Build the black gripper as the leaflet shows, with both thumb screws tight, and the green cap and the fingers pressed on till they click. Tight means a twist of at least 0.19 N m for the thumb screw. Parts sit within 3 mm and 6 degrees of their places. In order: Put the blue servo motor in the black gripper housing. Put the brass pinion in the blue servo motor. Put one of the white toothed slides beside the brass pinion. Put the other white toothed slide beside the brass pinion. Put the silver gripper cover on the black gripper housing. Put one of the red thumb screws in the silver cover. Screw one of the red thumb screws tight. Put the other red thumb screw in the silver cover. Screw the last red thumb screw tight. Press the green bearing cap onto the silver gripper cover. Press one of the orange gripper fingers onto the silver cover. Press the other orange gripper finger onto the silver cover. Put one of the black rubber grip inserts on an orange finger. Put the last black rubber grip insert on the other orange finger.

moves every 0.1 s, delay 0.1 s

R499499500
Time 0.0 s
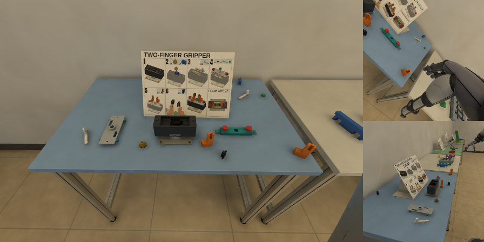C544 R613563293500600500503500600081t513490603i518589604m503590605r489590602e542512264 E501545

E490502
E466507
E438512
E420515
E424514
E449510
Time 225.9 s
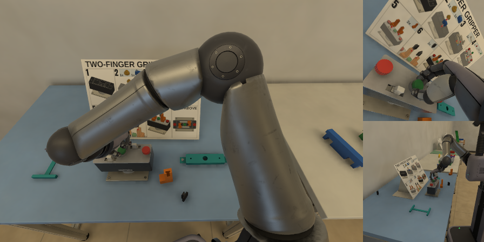C549 R455605314501600500530499595016t513524604i520553605m505552604r492536547e515528297 E480549

R499500499
Rt501513496i499493498m500493497
R500502499t500505499i500498500m500497499
Rt500499500i500501500m500500499
Rt500498500i500502500m500502500
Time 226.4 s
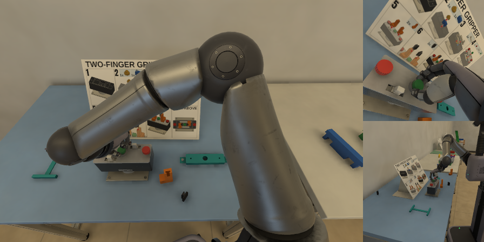C549 R455605314500600501530499595017t513523604i521554605m505553605r492536547e515528298 E480549

Rt500497500i500503500m500503500
Rt500496500i500504500m500504500
Rt500494500i500506500m500509501r500499504
Rt500496500m500508501r500498505
Rm500505501r500498507
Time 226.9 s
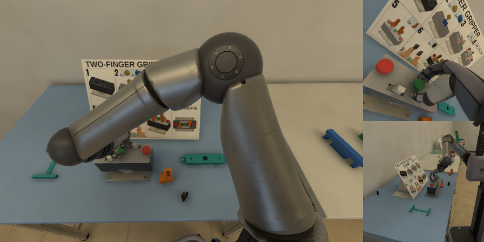C549 R455606314500600500530499595031t513517604i521561605m505561605r492535550e515528298 E480549

Rm500501500
Ri499501500r500500504
hold
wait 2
Rt500505500i500495500m500495500
R499499499
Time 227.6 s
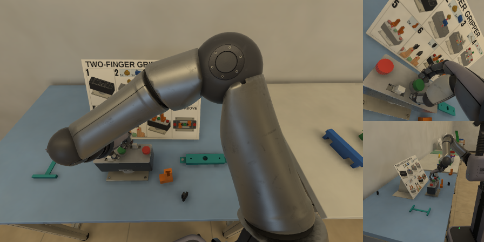C549 R455606314500600501530499595032t513517604i520562605m505561605r492534555e515528298 E480549

hold
Rt500504500i500495500m500495500
R500499499t500504500i500495500m500495500
Ri500495500
Rt500499500i500499500m500499500
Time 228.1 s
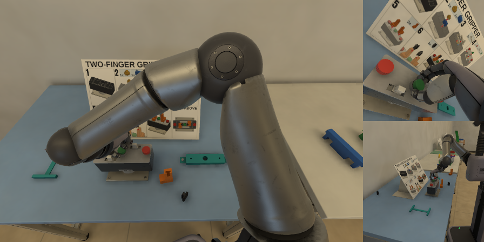C549 R455606314500600501530499595020t513523605i520555606m505555606r492534555e515528298 E480549

Rt501507498i500497498m500497498r500500499
Rt501514496i499493498m500494497r500500497
R500498499t502518494i499491497m500492496
hold
Ri498490497m499491497r500500498
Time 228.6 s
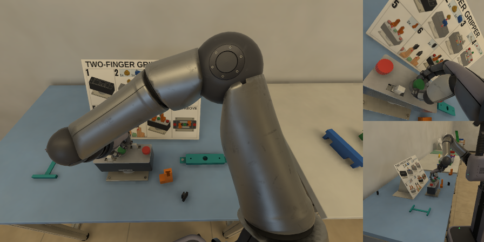C549 R455605314500600500530499595017t513525604i520555605m506554605r492534553e515528297 E480549

Ri498490497r500500498
Rr500500498
Rt501516495r500500498
R500499500
Rr500500498
hold
R499496499
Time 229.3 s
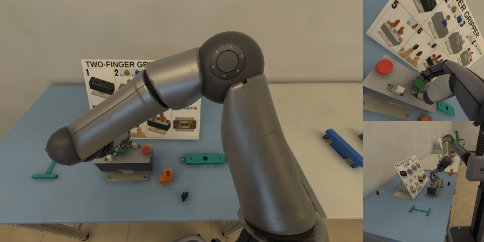C549 R455605314500600500530499595017t513525604i520554605m505553605r492534549e515528297 E480549

R499494499r500501499
hold
hold
hold
R500499500r500501499
hold
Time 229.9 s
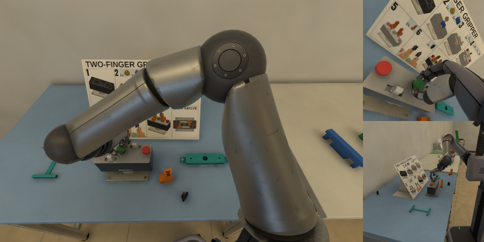C549 R455604314500600500530499595017t513525604i520554605m505553605r492536547e516528297 E480549

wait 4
R500500499
R500501499
R500503499
R500504499
R499505499
R499504499
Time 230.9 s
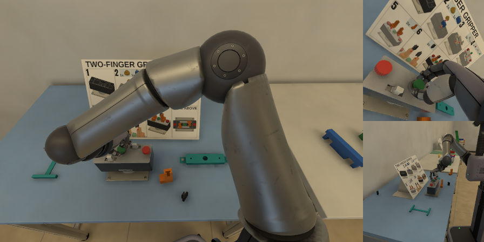C549 R455605314500600501530499595017t513525604i520554605m505553605r492536547e515528297 E480549

R499503499
hold
R500501499
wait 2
R500503499t501524491i498487496m500489496
R500505499t501525490i498486495m500489495
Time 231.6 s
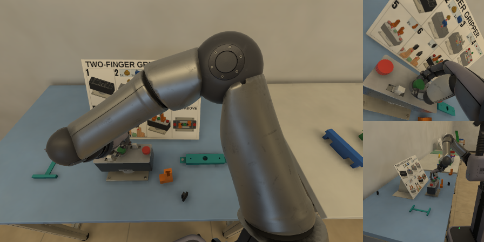C549 R454605314500600501530499595016t513525604i520554605m505553605r492536547e515528297 E480549

R500507499t502526489i498485495m500488495
R500508499e499506504
R499510499
R499511498
R499511498
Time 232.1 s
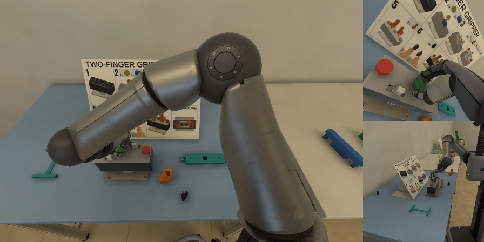C549 R454606315500600502530498595016t512524604i520553605m505552603r492536547e514529298 E480549

hold
R499510498498499500500
hold
hold
hold
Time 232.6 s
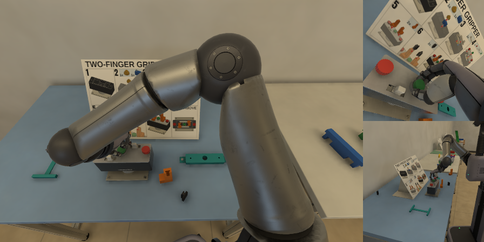C549 R454606315500600502530498596016t512524604i520553605m505552602r492536547e514529298 E480549

R499504498t503523492i499489496m500491498
R499499498t502516495i499492498m500494499
R499498498t501505499i499497500m500498500
Rt500499500i499501500m500500499
Rt500498500i500502500m500501499
Rt500497499i500503499m500502499
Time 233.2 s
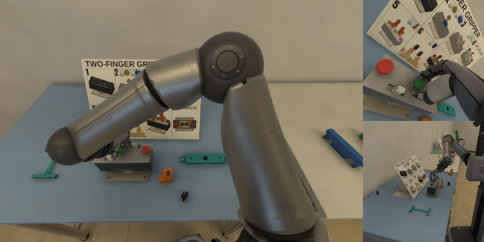C549 R454605314500600500529500596019t512523604i520555606m505554603r492536547e515528298 E480549

Rt500496500i500504500m500503500
Rt500495500i500505500m500506501r500499504
Rt500497501m501507502
Ri500502500m501505502r500499504
Rt501500500m500500501r500499505
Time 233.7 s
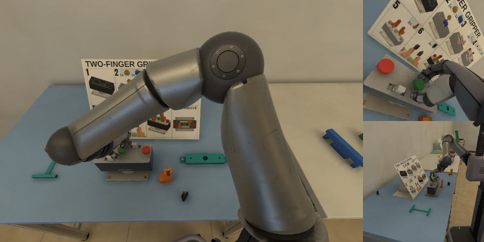C549 R454605314500600500529500596030t512518604i520560605m505561604r492535550e515528298 E480549

hold
Rm500498500
Rr500500502
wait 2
R501496500
R501492501
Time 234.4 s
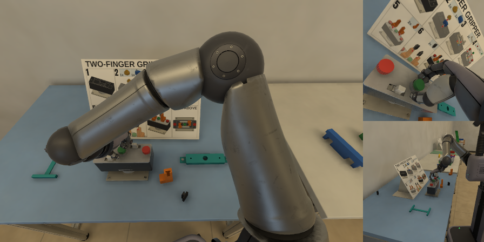C549 R454605314500600500529500596030t513518604i520561605m505560605r492534556e515528298 E480549

R501488501
R501488501
R501491500
hold
R500497500
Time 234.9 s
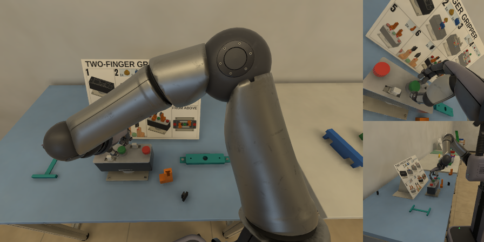C549 R455602314500600500529500596030t513518604i520561605m505560605r492534556e517527297 E480549

Rt500503500i500496500m500496500
Rt500504500i500495500m500495500
Ri500495500
Rt500504500i500495500m500495500
Ri500495500m500495500
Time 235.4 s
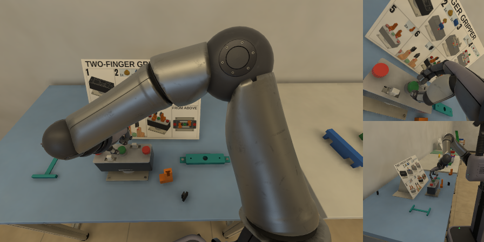C549 R455601314500600500529500596022t513521604i520556605m505556605r492534556e517527297 E480549

Rt500503500i500495500m500495500
Rt500503500i500494500m500495500
Rt500503500i500494500m500495500
Rt500504500i500494500m500495500
Rt500504500i500494500m500495500
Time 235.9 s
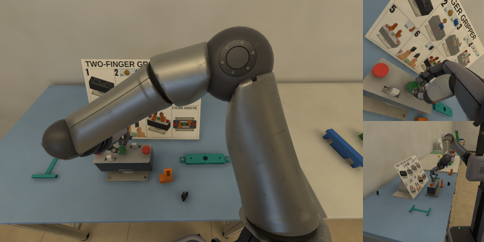C549 R455601314500600500529500596011t513526604i520549606m505549605r492534556e517527297 E480549

Rt500504500i500495500m500495500
Rt500504500m500496500
Rt500504500m500497500
Rt500504500
Rt499504500
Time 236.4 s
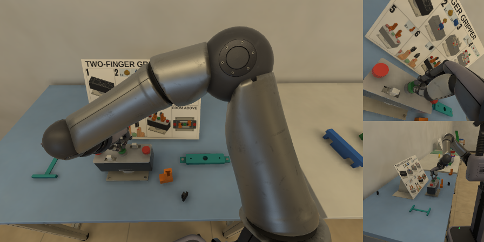C549 R455601314500600500529500596000t513531604i520542606m505542605r492534556e517527297 E480549

Rt499504500
Rt500502499i499498499m500498499
Rt501511496i498494498m499494497r500500498
Rt501513495i498493497m499493496
R500500499t500504499i500498499m500498499r500500497
R500502500t500502499
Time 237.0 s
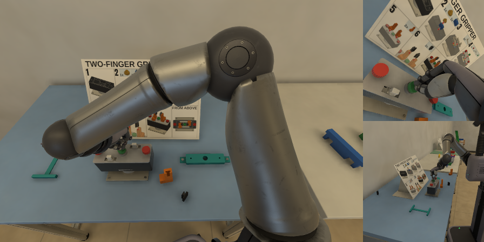C549 R455601314500600500529500596000t513536604i519541605m505540605r492534554e517527297 E480549

R500504500r500500498
R500506500r500500498
R500507500
R500509500t501508498i499496499m499497499r500501499
R500511500t502518493i497492497m499492496e497506505
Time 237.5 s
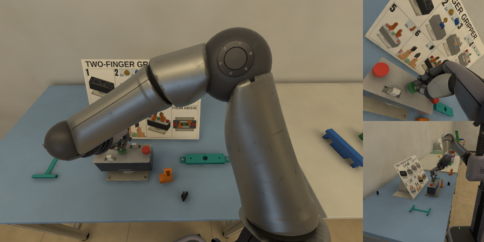C549 R455602315500600500529500596000t513534604i520541605m505541605r492534551e517527297 E480549

R500513500t503526487i496487494m498488493r500501498
R500515501
R500516502t503523488i497488494m498491494r500500498
Rt503523488i497487494m498491494r500501498
Rt504524487
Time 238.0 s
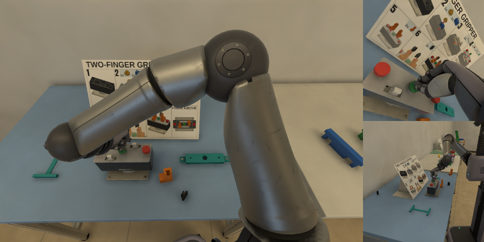C548 R454603315499600501529499596000t513537603i519540605m505538604r492535549e516528299 E480549

hold
Rt503522489i497489495m499492495r500500499
hold
hold
R501517502t504523488i498487494m499491494
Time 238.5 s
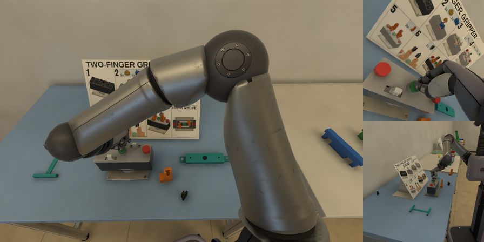C548 R454603315498600501529499596000t511537603i516540605m504538604r492536547e516528299 E480549

R502519501
hold
Ri497489494
R501513502t503517492i497493497m499493496
R501507502t503519491i497492496m499492495
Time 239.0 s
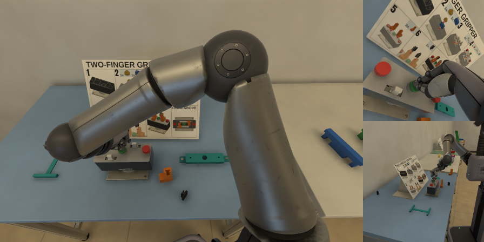C548 R454603315498600501529499596000t512538603i519538604m505539604r492536547e516528299 E480549

R501500502t504522488i497490495m499490494
R501495502t502516493i497494497m499494496
R501493501m499493496r500500501
Rt503517492i497493497m499492495
Rt503521488i496490494m499490493
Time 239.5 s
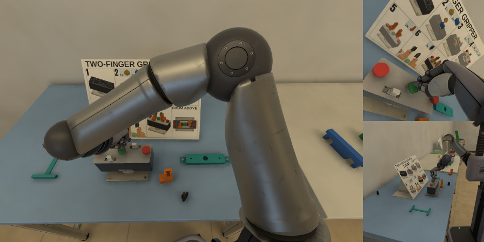C549 R455601314500600500529500596000t513540603i520539605m506539604r492536548e517527297 E480549

Rt502516492i497491496m498492495
Rt501508497i497497499m499496498
Rt501512494i497496498m499494496r500500501
Rt501510496i496496498m499494497
Rt501510496m499495497r500500499
Rt502512493i498494497m500494496r500501498
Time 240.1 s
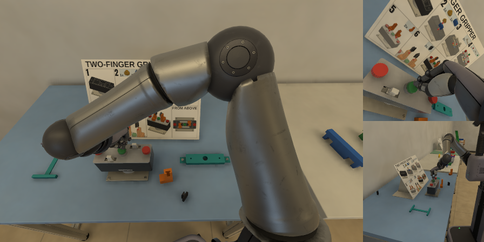C549 R455601314500600500529500596000t512541603i519540605m504540604r492536549e517527297 E480549

Rt501503497i500501500m500501499r500499500
Rt499487500i502514502m500513501r500499504
Rt499476502i502522502m500521503r500498508
Rt498475502i502520501m500517502
Rt499482502i500513500m501514501
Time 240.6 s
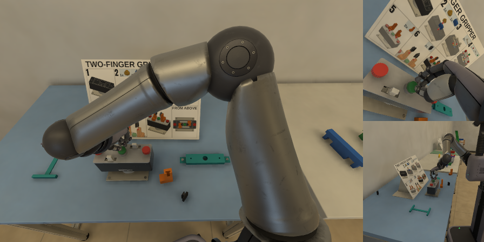C549 R455601314500600500529500596021t511523603i522557606m504557606r492534554e517527297 E480549

Rt500492501m501506500
hold
Rt501500500
Ri499500500
R499501499t501501500i499499499m500500499
R499504499
R499508499
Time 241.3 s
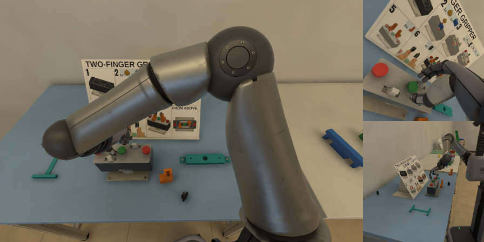C549 R455601314500600500529500596033t512516604i520562606m505562605r492534555e517527297 E480549

R500510499e497506504
R500511499
R500508499
hold
hold
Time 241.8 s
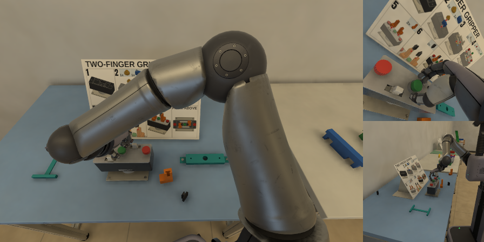C549 R455605314500600500529500596033t512516604i520562605m505562605r492534555e516528298 E480549

Rt500503500i500496500m500496500
Rt500504500i500495500
Rm500496500
R499500499t500504500i500495500m500495500
Rt500504500i500495500
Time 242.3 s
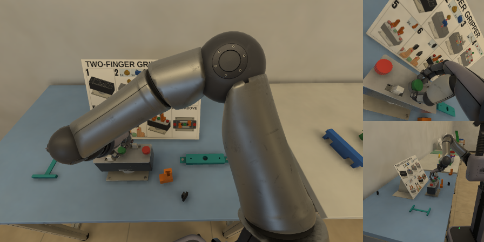C549 R455605314500600500529500596024t512520604i520557605m505558605r492534555e516528298 E480549

Ri500495500m500496500
Rt500504500i499500500m500495500
R500500499t500499500
Rt501500500i499498500m501500500
Rt501504499i500495499m500499499
Rr500500498
Ri500496499
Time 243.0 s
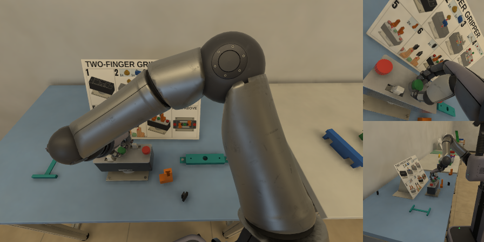C549 R455605314500600500529500596019t513522604i520554606m505554605r492534555e516528298 E480549

Rr500500498
Rr500500498
Rr500500498
hold
hold
R500499499
R500498499
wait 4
R499500499t500503500i499497500
Rt500501500i500499500m500499500
Rt500499500i500501500m500501500
R500500499t500498500i500502500m500502500
Rt500496500i500504500m500504500
Rt500495500i500505500m500505500
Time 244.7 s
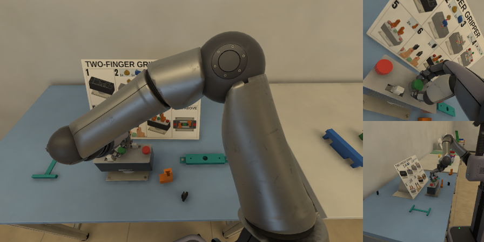C549 R455605314500600500529500596022t512521605i520556606m505555605r492534551e516528298 E480549

Rt500497500i500505499m500505500r500500502
Rm500504500r500500503
hold
Rr500500502
hold
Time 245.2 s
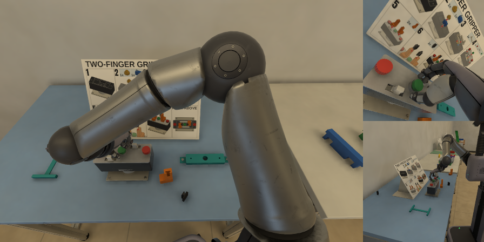C549 R455605314500600500529500596031t512518605i520561605m505561605r492534554e516528298 E480549

hold
R500491499
R500483499r500500501
R500476499
R500476500
R500482500
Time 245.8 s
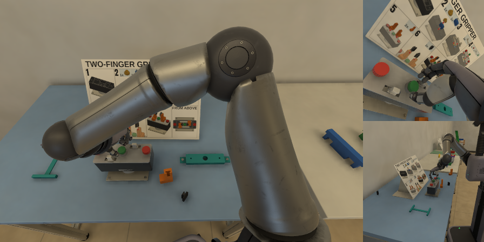C549 R455599314500600500529500596031t512518605i520561605m505561605r492534556e518526296 E480549

hold
hold
hold
hold
hold
B498507494
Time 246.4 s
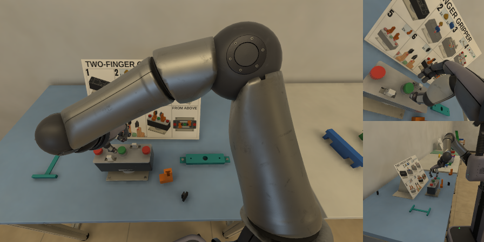C549 R455597314500600500529500596031t512518605i520561605m505561605r492534556e518525296 E480549

B494518484
B489532471
B485543461
B482553453
B481559449
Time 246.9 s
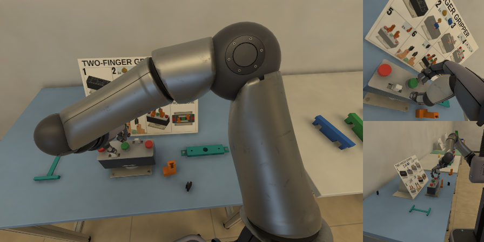C549 R454597314500600500529500596031t512518605i520561605m505561605r492534556e518525295 E480549

B480562446
B481560446
B482556449
B484549456
B487540465
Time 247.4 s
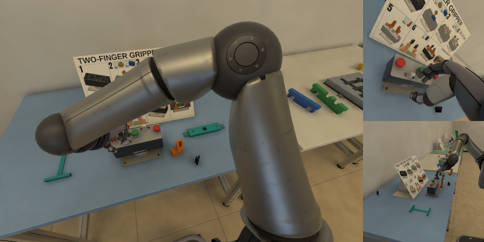C549 R455597314500600500529500596031t512518605i520561605m505561605r492534556e520525298 E480549

B491527476
B495514487
hold
hold
hold
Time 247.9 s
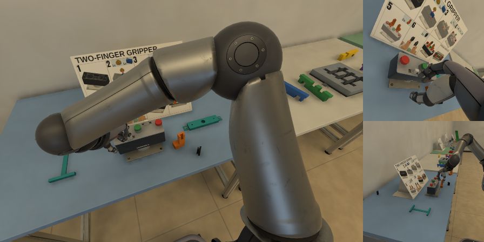C549 R455597314500600500529500596031t512518605i520561605m505561605r492534556e518525296 E480549

hold
hold
hold
hold
R508501503500496500500t500502500
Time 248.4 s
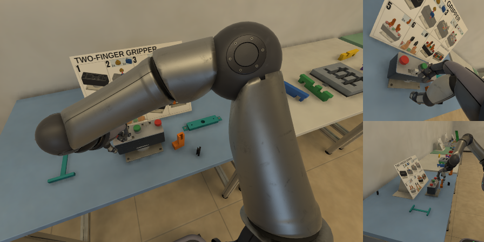C549 R455597314500600500529500596031t512518605i520561605m505561605r492534556e518525296 E480549

R518502508500491500500t501506499i499498500m500497499r500500498
R531504514500484500500t500501500m500499500r500499500
R541505519500480500500t500504500m500498500r500500499e557502511
R547506522500476500500t500498500m500500501r500500501e568507511
R550506523500475500500e574513509
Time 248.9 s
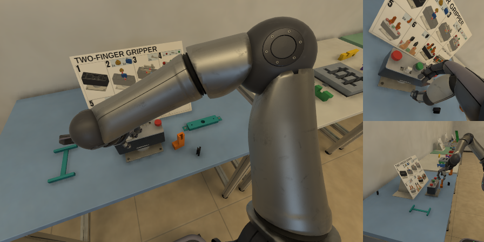C549 R466599320500600500510500600025t513521604i519559605m505559605r492534555e534525299 E480549

R550507523500474500500e577518504
R551508522500474500500e578524499
R550510522500474500500e578530494
R550512522500474500500e576537490
R549517522500475500500
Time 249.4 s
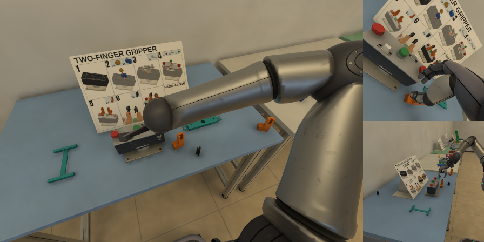C549 R484601328500600500478500598028t513519604i519559605m505560606r492534556e559531299 E480549

R546521521500476500500
R536525516501481500500
R525524511501487500500
R513518506501492499500
hold
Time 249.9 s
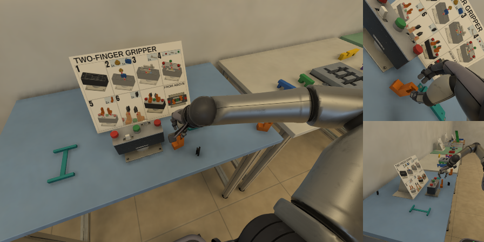C549 R500611335499600500452500587028t513519604i519559605m505560606r492534556e582548293 E480549

hold
R500501499500500500500
hold
hold
R497505500
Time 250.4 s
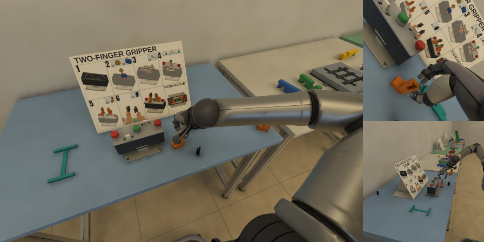C549 R501612335500600500450500587028t513519604i519559605m505560606r492534556e583549293 E480549

R495510501
R495518501
R497522501
R499524500
R499522499
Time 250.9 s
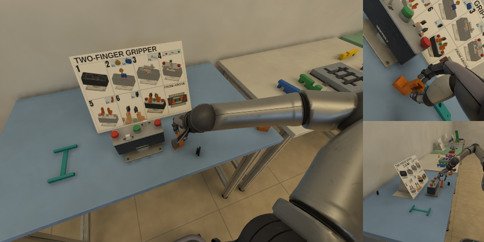C549 R500617336500600500451500587028t513519604i519559605m505560606r492534556e581549295 E480549

R499516499
R499509499
hold
Rt500503500i500497500m500495499
Rt500504500i500496500m500494499
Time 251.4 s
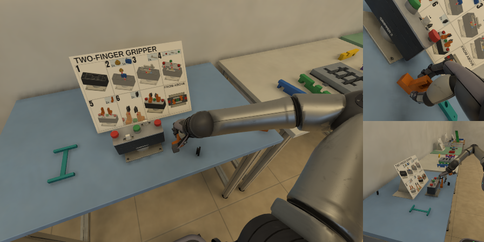C549 R500623336500600500451500587028t513519604i519559605m505559606r492534556e580551297 E480549

hold
Rt500504500i500496500m500495500
Rt500503500i500496500m500496500
Rt500503500i500496500m500496500
Rt500503500i500496500m500496500
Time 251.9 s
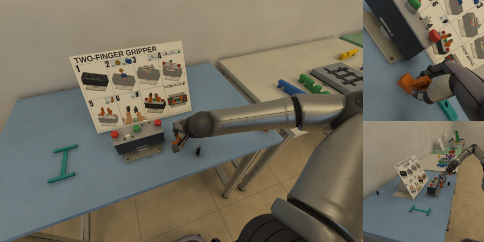C549 R500623336500600500451500587015t513525604i519553605m505551605r492534556e580551297 E480549

Rt500504500i500496500m500496500
Rt500499500i500496500m500501500
Rt500501500i501500500m500499500
Rt500509498i500497499m500496498r500500499
Rt501517495i499494498m500492497r500500497
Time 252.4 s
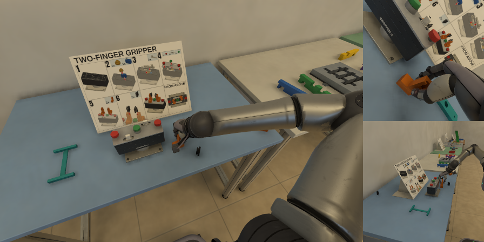C549 R500622336500600500451500587013t513524605i520550605m505550605r492534556e580551297 E480549

Rt502521492i498491496m500490495
Rt502519493
Rt502519493i498490496m499489495r500500498
Rr500500498
Rr500500498
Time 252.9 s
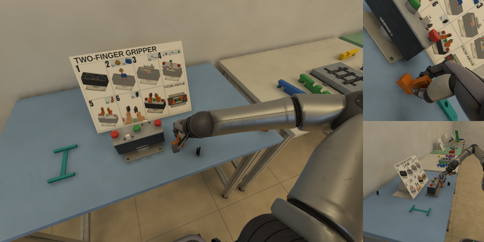C549 R500623336500600500451500587010t513527604i520550605m506549605r492534552e580551297 E480549

Rr500500498
hold
R499498500r500500498
R499488499
R499476499
R499461499r500501498e507491489
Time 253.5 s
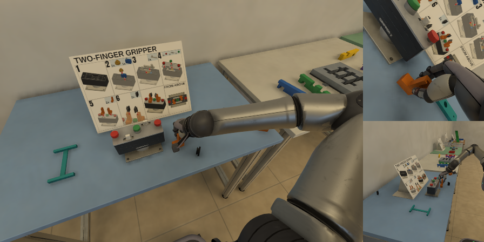C549 R500620336500600500451500587010t513527604i519550605m505549605r492534549e580550296 E480549

R499450499e508489487
R499444500
R498445499499498500500
R495454499499496500500
R492465499500493500500
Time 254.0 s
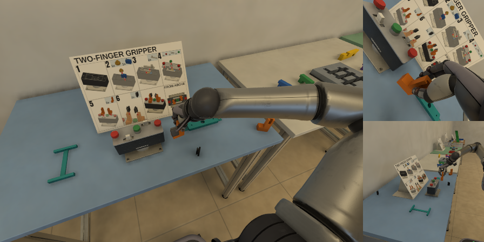C549 R499602336500600500450500587010t513527604i519549605m505549605r492535547e582547292 E480549

R487475499500488500500
R482481499500484500500
R478485498500480500500
R475487498500478500500
R474488498501476500500
